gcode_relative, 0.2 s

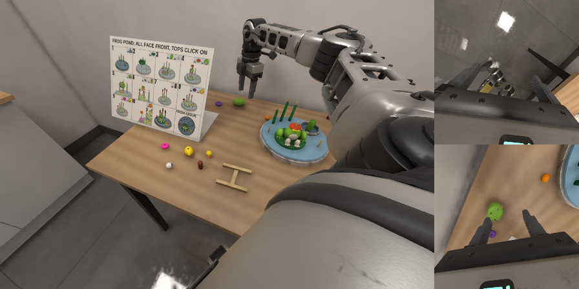R 494 -531 85, -1 1 -100, -97 26 1, 66. L 380 310 133, 0 0 -100, 70 -71 0, 110. Base. Head -40 47. Camera 102 -51 401, 53 -44 -73, -64 -77 0

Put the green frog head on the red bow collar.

T1 G91 G1 X20.1 Y-4.0 Z-12.6 A0.1 B0.1 C-5.8 S66.2
